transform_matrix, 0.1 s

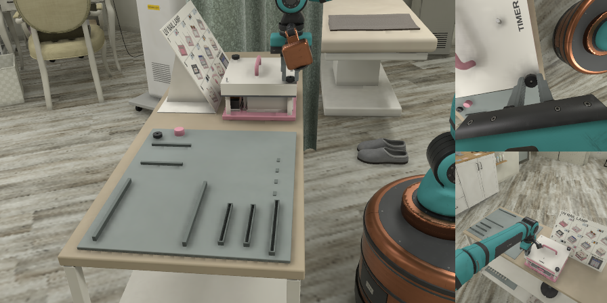R 510 192 137, 0 0 -100, -90 -43 0, 24. Camera -35 1363 610, 48 -73 -48, -85 -53 -5
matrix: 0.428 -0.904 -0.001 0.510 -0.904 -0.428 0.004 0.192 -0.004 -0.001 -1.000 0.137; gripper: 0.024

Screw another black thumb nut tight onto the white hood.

matrix: -0.055 -0.998 0.001 0.511 -0.998 0.055 0.004 0.193 -0.004 0.000 -1.000 0.137; gripper: 0.000
